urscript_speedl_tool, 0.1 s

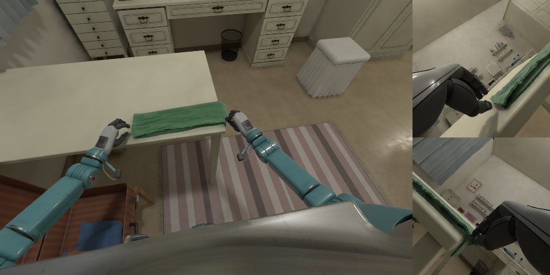R 99 591 463, -37 66 66, -32 -75 57, 0, tips 15 38 125, 21 51 126, 4 46 124. L -322 570 390, 17 65 74, -15 76 -64, 15, tips 15 -32 125, 21 -62 126, 4 -62 126. Base. Head -10 58. Camera 1392, 0 85 53, 100 0 0

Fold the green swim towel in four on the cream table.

speedl(in_tool([0.000, 0.000, 0.000, 0.00, 0.00, 0.00]), a=5) # right
rq_move(255) # right
set_thumb([0.000, 0.000, 0.000]) # right
set_index([0.000, 0.000, 0.000]) # right
set_middle([0.000, 0.000, 0.000]) # right
speedl(in_tool([-0.008, 0.012, -0.028, 0.00, 0.00, 0.00]), a=5) # left
rq_move(186) # left
set_thumb([0.000, 0.000, 0.000]) # left
set_index([0.000, 0.000, 0.000]) # left
set_middle([0.000, 0.000, 0.000]) # left
set_base([0.000, 0.000, 0.00])
set_head([0.00, 0.00])
